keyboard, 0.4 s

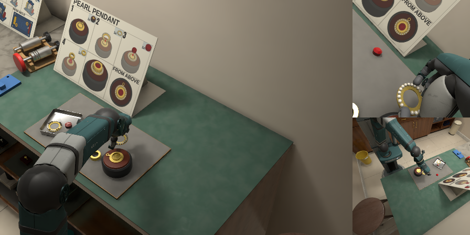R -169 1094 1011, -12 99 6, 41 -1 91, 28, tips 16 17 108, 16 77 108, 6 45 63. Camera 1164, 1 70 71, 100 -1 0

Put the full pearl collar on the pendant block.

> a5 r1 s52 e1 x15
